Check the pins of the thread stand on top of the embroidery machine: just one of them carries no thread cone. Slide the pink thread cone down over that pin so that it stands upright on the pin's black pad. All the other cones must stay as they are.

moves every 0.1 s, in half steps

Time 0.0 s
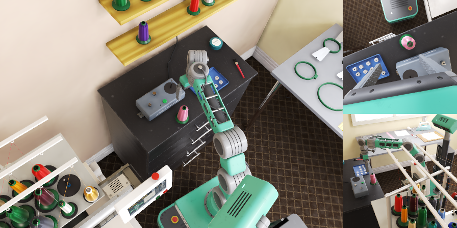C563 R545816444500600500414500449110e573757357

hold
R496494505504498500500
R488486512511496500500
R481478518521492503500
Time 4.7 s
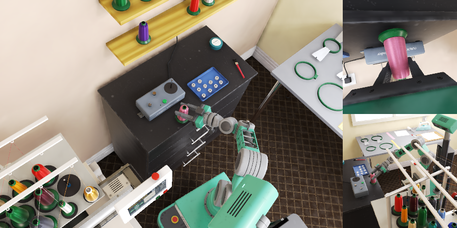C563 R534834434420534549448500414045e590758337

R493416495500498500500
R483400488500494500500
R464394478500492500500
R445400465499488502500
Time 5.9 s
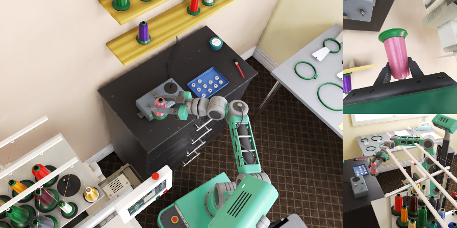C563 R500780409409535523476500403045e587751314

R426428435499478502500
R427428433500476500500
R428430431500476500500
R428432429499476502500
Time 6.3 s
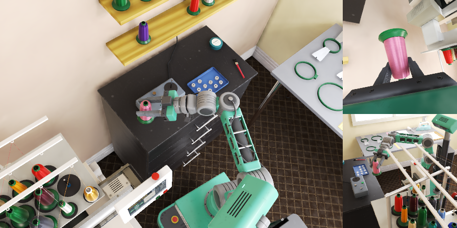C563 R485765395407535508492500400045e588750317

R427436427501476503500
R428436425501476503500
R429438423500476500500
R430442421499478502500
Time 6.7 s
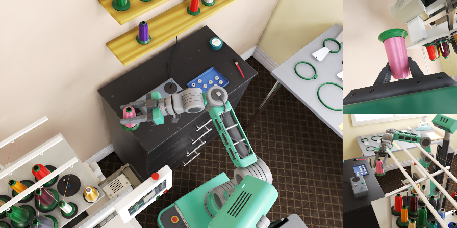C563 R470753379407535492508500400045e587749323

R430446417499478502500
R430448415499478502500
R431450413499478502500
R432456411499480502500
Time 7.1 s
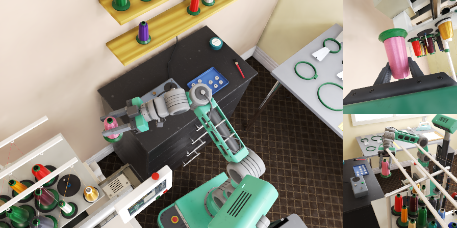C563 R456742361409535478523500403045e582748330

R434460406501480503500
R435464404501482503500
R438470403499484502500
R441474402500484500500
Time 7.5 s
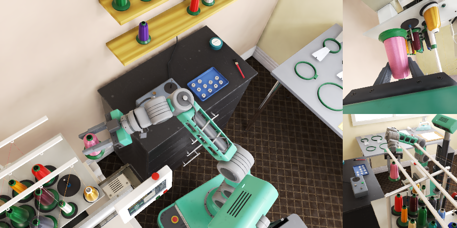C563 R443735341412535468534500406045e573749334

R450482410500488500500
R459490423499490502500
R470494439499492502500
R479498458
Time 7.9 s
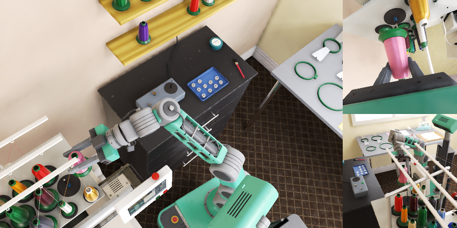C563 R435733326414535462541500409045e566750334

R489500480
R497500492
hold
hold
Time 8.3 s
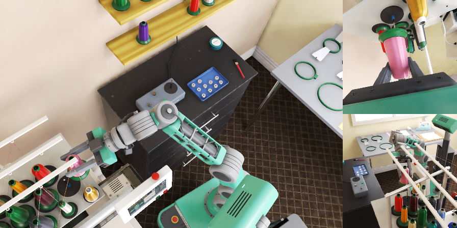C563 R434733324414535462541500409045e566750334

hold
R484500491
R466500478
R454504471
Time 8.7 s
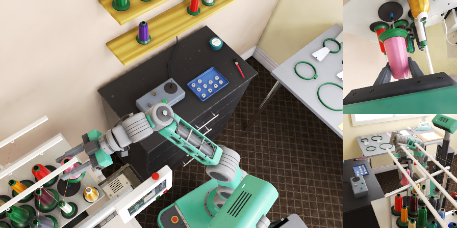C563 R430733322415535462541500409045e563751334

R453506473
R463520479
R474538484
R487550490
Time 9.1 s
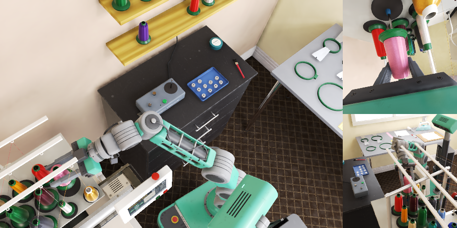C563 R423739317414535461541500409045e559753333

R497552497
R500552500500498500500
R500550500
R500542500
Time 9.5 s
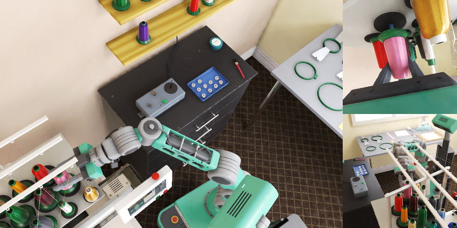C563 R422750317415534461542500409045e564752331

R500536500
R502526501
R502520501
R502510501
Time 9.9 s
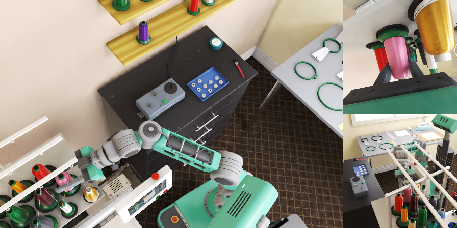C563 R423755317415534461542500409045e566752331

hold
R500502500
hold
hold
R500502500500500500513
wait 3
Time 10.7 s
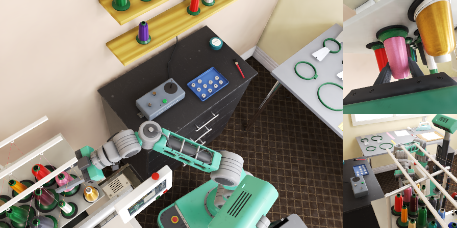C563 R423755317415534461542500409047e566751330

hold
hold
R511494505
R529486513
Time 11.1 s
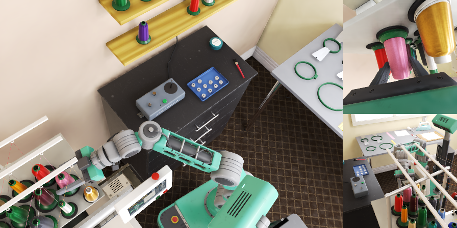C563 R423755317415534461542500409058e567751330

R553474523
R571464533
R580458537
R580458537
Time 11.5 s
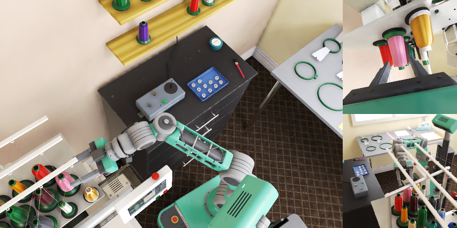C563 R436748323414534461542500409058e575749329

R571460533499500497517
R557468525
R538480517
R518490508
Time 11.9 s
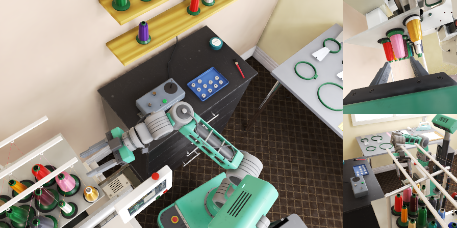C563 R448742329415535461541500409060e580748328

hold
hold
hold
hold
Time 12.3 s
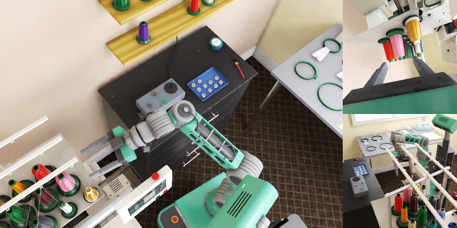C563 R449741329415535461542500409075e580748328

hold
hold
hold
hold
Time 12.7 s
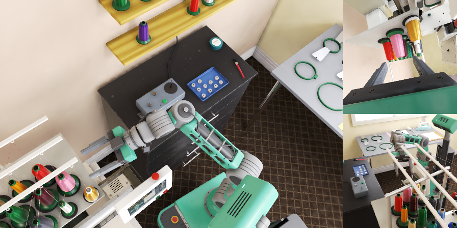C563 R449741329415535461542500409075e580748328

hold
hold
hold
hold
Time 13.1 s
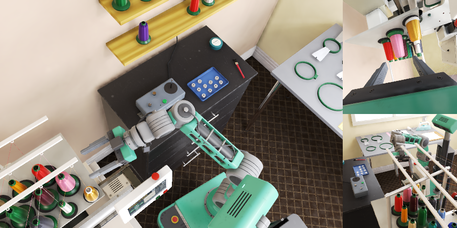C563 R449741329415535461542500409075e580748328

done
